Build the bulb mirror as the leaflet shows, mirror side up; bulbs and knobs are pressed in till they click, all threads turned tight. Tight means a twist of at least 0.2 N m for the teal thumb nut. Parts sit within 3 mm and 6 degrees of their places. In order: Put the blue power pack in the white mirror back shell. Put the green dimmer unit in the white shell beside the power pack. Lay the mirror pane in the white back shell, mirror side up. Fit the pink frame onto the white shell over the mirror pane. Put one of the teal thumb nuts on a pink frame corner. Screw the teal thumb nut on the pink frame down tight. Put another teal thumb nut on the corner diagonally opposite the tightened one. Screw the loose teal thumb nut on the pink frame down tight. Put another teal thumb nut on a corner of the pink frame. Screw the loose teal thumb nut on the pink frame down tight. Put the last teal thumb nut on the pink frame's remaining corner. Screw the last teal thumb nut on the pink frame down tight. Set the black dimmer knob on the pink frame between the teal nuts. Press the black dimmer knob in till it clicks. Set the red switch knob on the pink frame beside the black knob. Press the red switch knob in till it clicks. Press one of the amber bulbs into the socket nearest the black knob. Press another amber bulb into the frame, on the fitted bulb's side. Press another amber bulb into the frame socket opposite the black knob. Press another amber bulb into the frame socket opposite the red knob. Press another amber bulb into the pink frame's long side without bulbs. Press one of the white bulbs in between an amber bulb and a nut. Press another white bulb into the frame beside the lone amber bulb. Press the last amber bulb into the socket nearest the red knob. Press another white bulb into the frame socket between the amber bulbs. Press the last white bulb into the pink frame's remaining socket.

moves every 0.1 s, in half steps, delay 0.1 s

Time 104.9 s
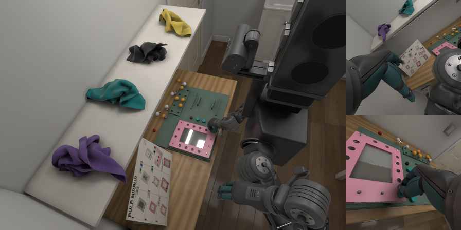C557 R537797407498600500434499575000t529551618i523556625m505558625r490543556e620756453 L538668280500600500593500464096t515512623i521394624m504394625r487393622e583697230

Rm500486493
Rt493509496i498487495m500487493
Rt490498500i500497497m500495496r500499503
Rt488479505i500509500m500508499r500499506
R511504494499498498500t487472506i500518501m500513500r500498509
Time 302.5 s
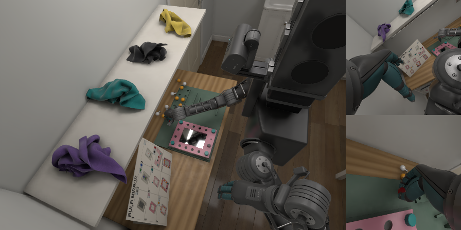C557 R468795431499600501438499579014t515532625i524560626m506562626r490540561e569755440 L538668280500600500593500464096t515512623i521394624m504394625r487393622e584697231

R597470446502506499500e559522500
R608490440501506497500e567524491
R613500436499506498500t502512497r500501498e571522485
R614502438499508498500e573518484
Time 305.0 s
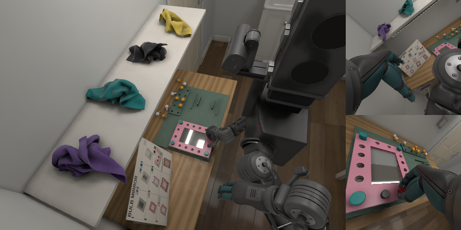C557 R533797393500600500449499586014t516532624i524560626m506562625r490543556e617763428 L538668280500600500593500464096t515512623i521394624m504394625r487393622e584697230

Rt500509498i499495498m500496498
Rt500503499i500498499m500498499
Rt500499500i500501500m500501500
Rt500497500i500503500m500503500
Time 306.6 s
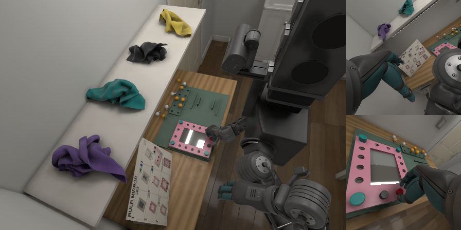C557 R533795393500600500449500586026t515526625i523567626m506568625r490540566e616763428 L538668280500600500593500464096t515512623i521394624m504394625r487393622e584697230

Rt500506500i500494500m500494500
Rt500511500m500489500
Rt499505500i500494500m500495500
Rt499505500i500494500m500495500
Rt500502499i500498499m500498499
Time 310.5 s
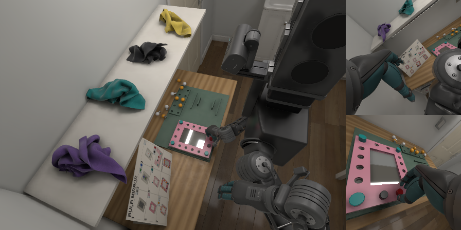C557 R533795393499600501449499586027t515526625i524568625m507568626r490541566e617763427 L538668280500600500593500464096t515512623i521394624m504394625r487393622e584697230

hold
R498502501
hold
hold
hold
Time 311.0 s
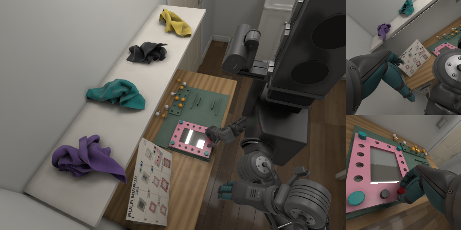C557 R533798393500600501449499586027t515526625i524568625m507568626r490541566e617763428 L538668280500600500593500464096t515512623i521394624m504394625r487393622e584697230

Rt500507500i500496500m500494500
hold
Rt500506500i500496500m500494500
Rt500501499i500496500m500494499
Ri500496500m500499499
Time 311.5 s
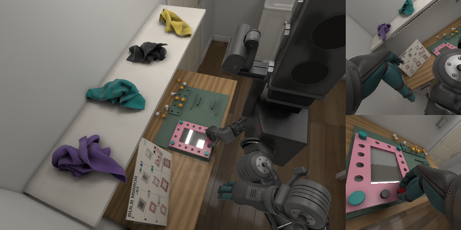C557 R533798393500600501449499586018t515530625i524564625m507562626r490541566e617763427 L538668280500600500593500464096t515512623i521394624m504394625r487393622e584697230

Ri500495500
Ri500495500
Rt500505499i500499499m500497499
Rt501510498i499497499m500495499r500500498
Ri499498499r500500497
Rt501510498i499496499
Rt500510497m499495498r500500497
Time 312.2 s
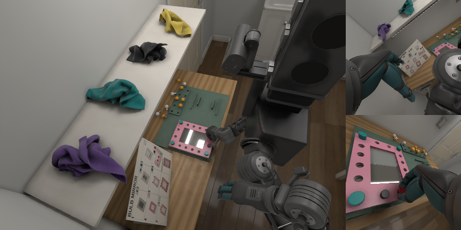C557 R533798393500600501449499586016t515530624i524560626m507561625r490541563e617763428 L538668280500600500593500464096t515512623i521394624m504394625r487393622e584697230

Rr500500497
hold
R500498500i499495498r500500497
R500496500
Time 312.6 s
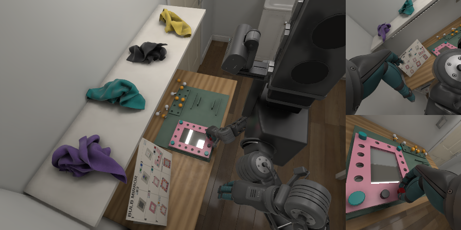C557 R533798393499600501449499586015t515530624i524560626m506560625r490541560e617763427 L538668280500600500593500464096t515512623i521394624m504394625r487393622e584697230

R500494500
R500494500t501511497r500501498
Rt501512497i499494498m500494498
Rt501514496m500493497
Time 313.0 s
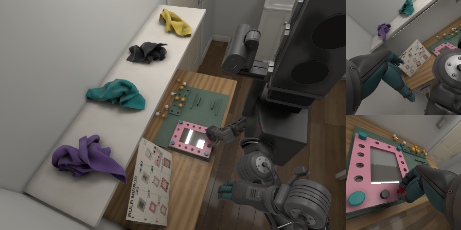C557 R533797393500600501449499586015t515530624i524560625m506561625r490541557e617763427 L538668280500600500593500464096t515512623i521394624m504394625r487393622e584697230

Ri499493498r500501499
Rt500511497i499494498m500494497
Rt500504499i499498499m500498499
Rt500499500i500501500m500501500r500499501
Rt500497500i500503500m500503500
R500496500t500495500i500505500m500505500
Rt500487500i500514500m500515500r500499504
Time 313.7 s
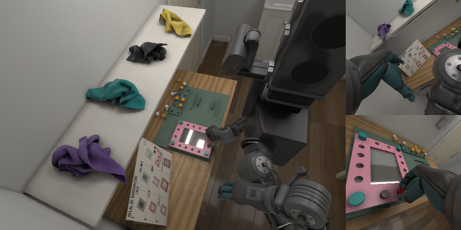C557 R533797393499600501449499586018t515529624i524562625m506562626r490541557e617763427 L538668280500600500593500464096t515512623i521394624m504394625r487393622e584697230

Rt500491500i500512500m500512500r500499506
Rr500499506
Rr500500505
hold
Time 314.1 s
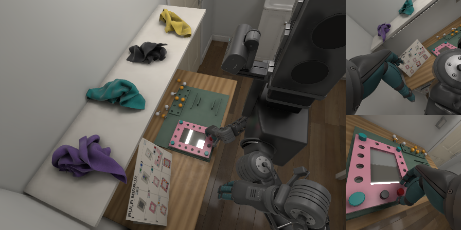C557 R533796393499600501449499586041t515519624i524575625m506575625r490540563e617763427 L538668280500600500593500464096t515512623i521394624m504394625r487393622e584697230

hold
hold
R500496500
R498474505e491502505
R492454513e484502508
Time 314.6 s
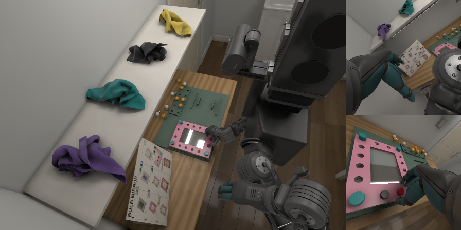C557 R533796393500600501449499586042t515518624i524575625m506576625r490540566e617763427 L538668280500600500593500464096t515512623i521394624m504394625r487393622e584697230

R471462544500498500500e492500507
R451484575500496500500e498498511
R436496600500494500500e499500509
R431500608500494500500e491500516
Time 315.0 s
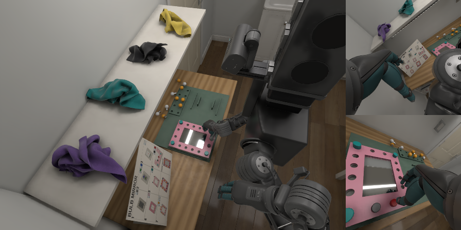C557 R528790402500600501448499585042t515518624i524575625m506576625r490540566e615763429 L538668280500600500593500464096t515512623i521394624m504394625r487393622e584697231

R431502608500494500500
R429502609501494502500
R431502610503494501500
R431502610503494501500
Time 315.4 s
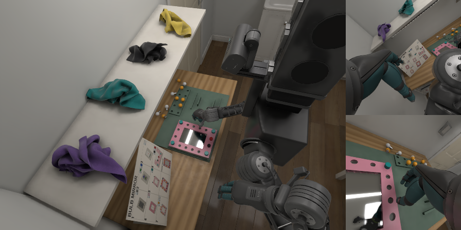C557 R513790425500600501444500583042t515518624i524575625m506576625r490540566e611763435 L538668280500600500593500464096t515512623i521394624m504394625r487393622e584697231

R431500608501494502500e455490552
R431500608500494500500
R434500605500494500500
R437502597
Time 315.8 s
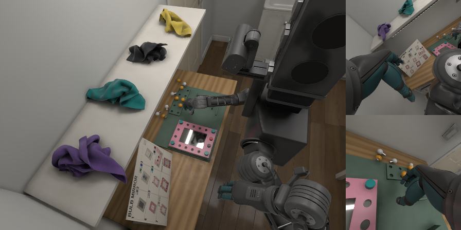C557 R499790448500600501441499580042t515518624i524575625m506576625r490540566e601761445 L538668280500600500593500464096t515512623i521394624m504394625r487393622e584697231

R451502577501496502500
R465500555
R483500530
hold
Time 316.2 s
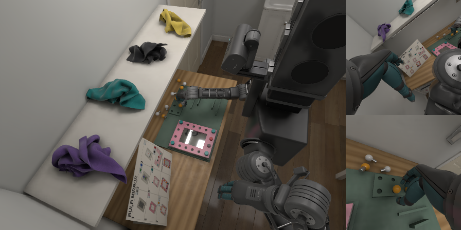C557 R488790465500600501438499579042t515518624i524575625m506576625r490540566e593759451 L538668280500600500593500464096t515512623i521394624m504394625r487393622e584697230

R500502500
hold
R497502499
R492516496
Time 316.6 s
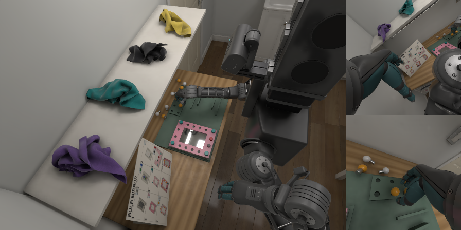C557 R487790466500600501438499579042t515518624i524575625m506576625r490540566e593759452 L538668280500600500593500464096t515512623i521394624m504394625r487393622e584697230

R488530496498498501500
R488536496
R493530498500500500500
R497518499
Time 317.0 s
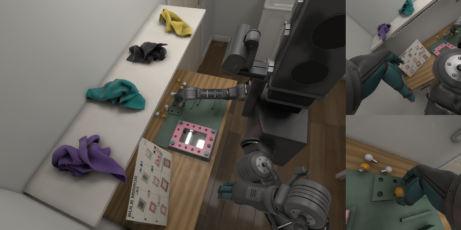C557 R485794465500600501438499578042t515518624i524575625m506576625r490540566e592759451 L538668280500600500593500464096t515512623i521394624m504394625r487393622e584697230

Re502498506
hold
hold
Rt500506500i500495500m500495500
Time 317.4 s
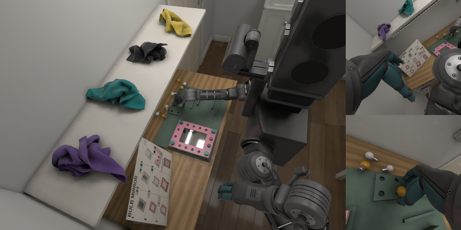C557 R485798465500600501438499578042t515518624i524575625m506576625r490540566e592759451 L538668280500600500593500464096t515512623i521394624m504394625r487393622e584697230

hold
Rt500505500i500495500m500495500
Rt500504500i500495500m500495500
Rt500504500i500495500m500495500
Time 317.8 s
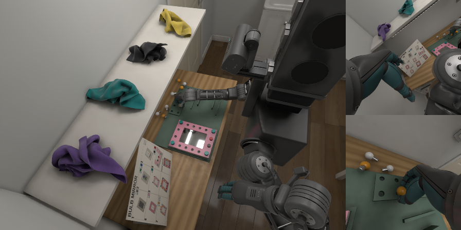C557 R485798465500600501438499578032t515524624i524570625m506571625r490540566e592759451 L538668280500600500593500464096t515512623i521394624m504394625r487393622e584697231

Rt500504500i500495500m500495500
Rt500504500i500495500m500495500
Rt500499500i500495500m500494500
Rt500504499i499499500m500498499
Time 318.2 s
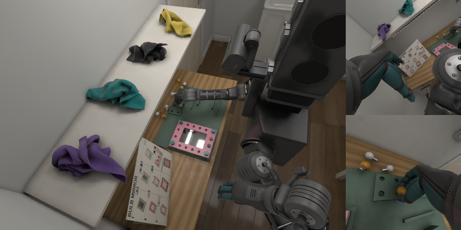C557 R485798465500600501438499578024t515527625i524565626m506565626r490540566e592759451 L538668280500600500593500464096t515512623i521394624m504394625r487393622e584697231

Rt501511497i499498499m500497498r500500498
Rt501517495i499496498m500496497r500500497
Rt501515496i499494498m500494497
R500496500i499492498m500493497r500500497
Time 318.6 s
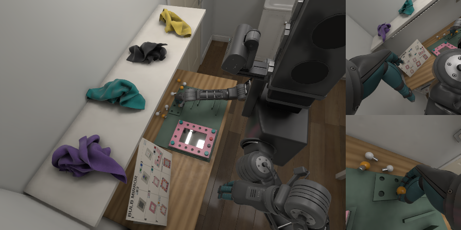C557 R485798465500600501438499578021t515528624i524565625m506565625r490540564e592759451 L538668280500600500593500464096t515512623i521394624m504394625r487393622e584697231

R500474500r500500497
R501452496
R507450472r500500497
R517462441
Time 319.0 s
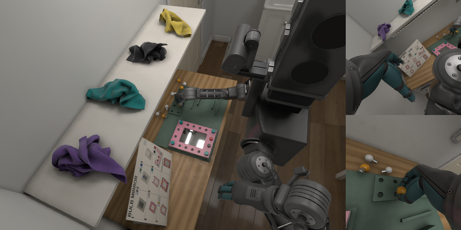C557 R485793465500600501438499578021t515529624i524564625m507565625r490540560e591758451 L538668280500600500593500464096t515512623i521394624m504394625r487393622e584697231

R529480404r500501497
R535490381
R538498369e516516451
R538498369m499493498r500501499e510512456
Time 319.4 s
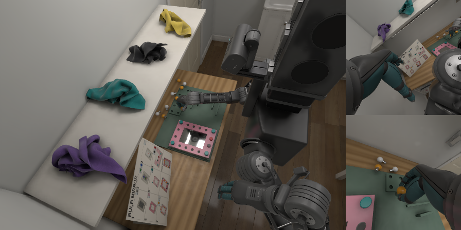C557 R490787447499600501438499578021t515529624i524564625m507565625r490541557e593761444 L538668280500600500593500464096t515512623i521394624m504394625r487393622e584697231

R538496371e501506472
R538498371e497506467
R537498372e497508452
R538498369e498510437
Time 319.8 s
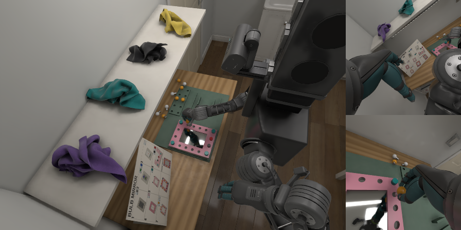C557 R497787423499600501438499578021t515529624i524564625m506564625r490542556e594763437 L538668280500600500593500464096t515512623i521394624m504394625r487393622e584697231

R538496369e497506433
R538496371e497504429
R537498374e496500431
R534500383e477496453
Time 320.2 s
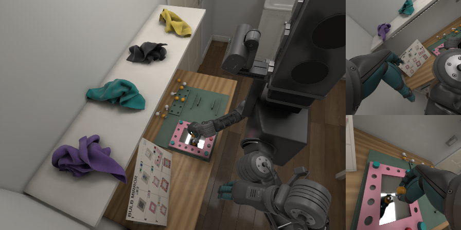C557 R506786392499600501438499578021t515528624i524564625m506564625r490542556e594764423 L538668280500600500593500464096t515512623i521394624m504394625r487393622e584697231

R524514415e471496485
R515526452e483498495
R508522480
hold
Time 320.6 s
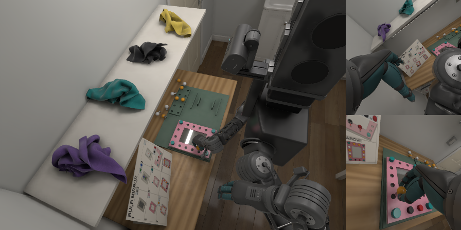C557 R512789374499600501438498578021t515528624i524564625m506564625r490542556e589764416 L538668280500600500593500464096t515512623i521394624m504394625r487393622e584697230

hold
hold
R498504501e494500506
R498508501499500498500e489498510
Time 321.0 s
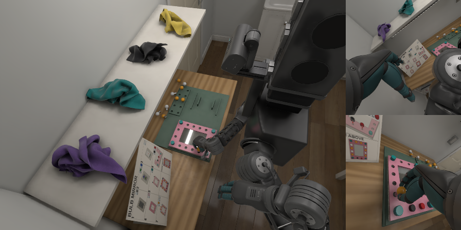C557 R512790373499600501438499578021t515528624i524564625m506564625r490542556e590764416 L538668280500600500593500464096t515512623i521394624m504394625r487393622e584697230

R498508501
R500510500
R500512500
R500510500
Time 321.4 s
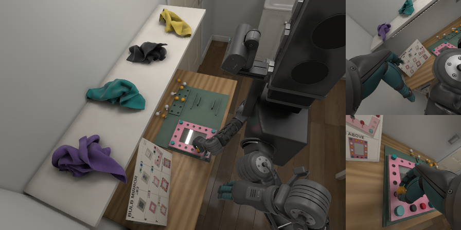C557 R512791373500600500438500578021t515528624i524564625m506564625r490542556e588763417 L538668280500600500593500464096t515512623i521394624m504394625r487393622e584697231

R500510500
R500510500
R500510500
R500510500
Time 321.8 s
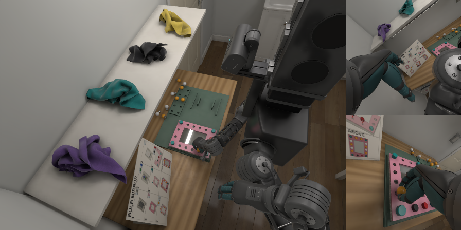C557 R512794373500600500438500578021t515529624i524564625m506564625r490542556e589763417 L538668280500600500593500464096t515512623i521394624m504394625r487393622e584697231

hold
hold
R500500500
hold
R500502500t501515496i499492497m500493497r499501500
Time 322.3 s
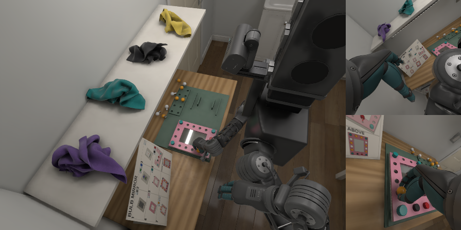C557 R512795373500600500438500578021t515529624i524564625m506564625r490542556e589764417 L538668280500600500593500464096t515512623i521394624m504394625r487393622e584697231

R500508500t501516496i498491497m500492497
R500514500
R500520500
R503526501
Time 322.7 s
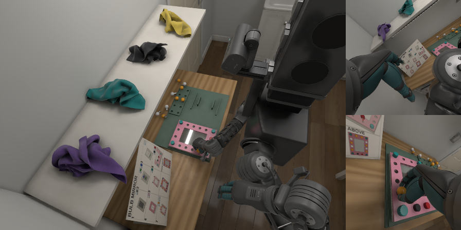C557 R511796372500600500438500578021t515528624i523563625m506564625r489543556e589763417 L538668280500600500593500464096t515512623i521394624m504394625r487393622e584697231

R503524501
R503520501t502518495i499493498
R504508501
R505494502
R503494501
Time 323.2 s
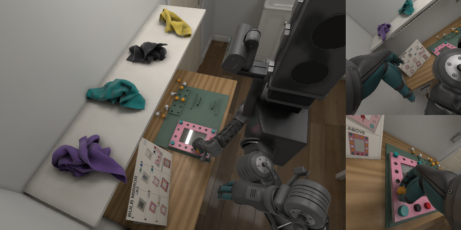C557 R511796372500600500438500578021t514528624i523563625m506563625r489543556e590764417 L538668280500600500593500464096t515512623i521394624m504394625r487393622e584697231

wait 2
R500496500t501513497i499494499m500494498
Rt500504499i500498499m500498499
Rt500499500i500501500m500501500
Rt500497500i500503500m500503500
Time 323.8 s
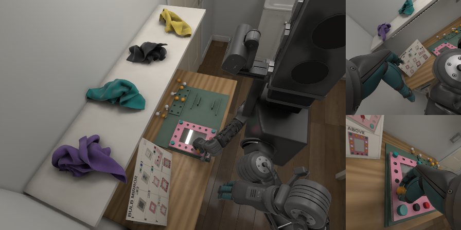C557 R512795373500600500438500578021t515528624i523564625m506564625r489543556e590764417 L538668280500600500593500464096t515512623i521394624m504394625r487393622e584697230

Rt500495500i500505500m500505500
Rt500490500i500510500m500510500r500498504
R500500500t500493500i500508500r500499505
Rr501499505
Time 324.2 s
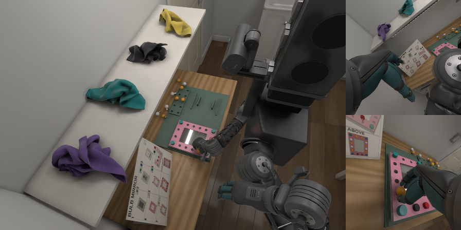C557 R512795373500600500438500578029t515524624i524568625m506568625r489543556e590764417 L538668280500600500593500464096t515512623i521394624m504394625r487393622e584697231

Rr501499505
Rr500499504
Rr500499504
hold
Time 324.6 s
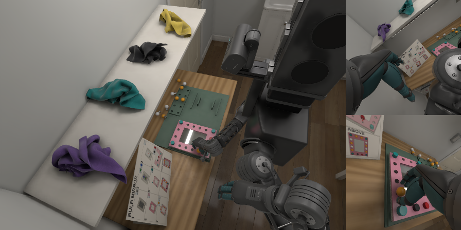C557 R512795373500600500438500578042t514518624i524575625m506575625r490541564e590764417 L538668280500600500593500464096t515512623i521394624m504394625r487393622e584697231

R500494500
R499472504
R497452514e486498507
R489458553500504500500e490500531
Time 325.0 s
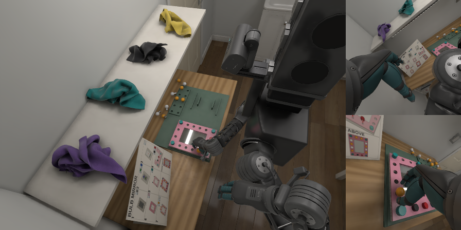C557 R512794373500600500438500578042t514518624i524575625m506575625r490540566e589763417 L538668280500600500593500464096t515512623i521394624m504394625r487393622e584697231

R483480593500510500500e502502552
R479498623500512500500e513500565
R476504632500512500500e517498570
R475506637500514500500e516494569
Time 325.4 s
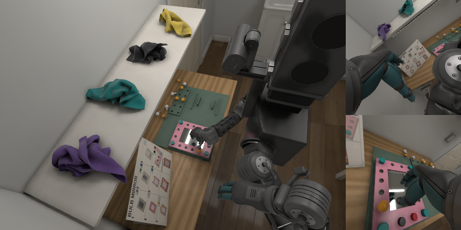C557 R508787390500600500442500582042t515518624i524575625m506575625r490540566e589764427 L538668280500600500593500464096t515512623i521394624m504394625r487393622e584697231

R475506637502514499500e515492565
R474506635500512500500e514488561
R474506635501512502500e511488560
R475506637503514501500e510486556
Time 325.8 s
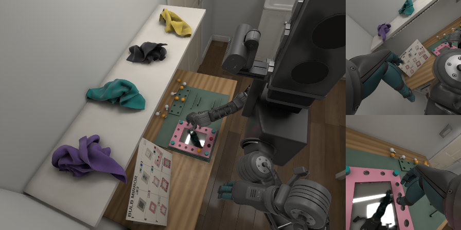C557 R504788415501600500449500586042t515518624i524575625m506575625r490540566e593762441 L538668280500600500593500464096t515512623i521394624m504394625r487393622e584697231

R475506637502514499500e506484551
R474506635500514500500e503482548
R474506635501512502500e498482548
R476506632501512502500e494480543
